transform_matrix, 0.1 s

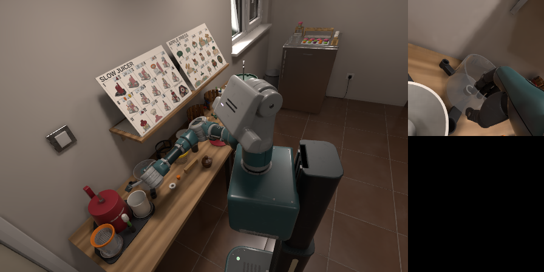R 580 -167 840, 14 -16 -98, 68 -70 21, 26, tips 15 27 125, 21 68 125, 4 67 125, -12 68 122, -28 70 109. Base. Camera 47 386 1661, 26 -73 -63, -96 -25 -12
matrix: 0.716 0.684 0.139 0.580 0.698 -0.699 -0.156 -0.167 -0.010 0.209 -0.978 0.840; gripper: 0.026; thumb: 0.015 0.027 0.125; index: 0.021 0.068 0.125; middle: 0.004 0.067 0.125; ring: -0.012 0.068 0.122; little: -0.028 0.070 0.109
base: 0.000 0.000 0.000

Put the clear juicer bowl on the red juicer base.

gripper: 0.017; thumb: 0.015 0.033 0.125; index: 0.021 0.064 0.125; middle: 0.004 0.062 0.125; ring: -0.012 0.062 0.122; little: -0.028 0.065 0.109
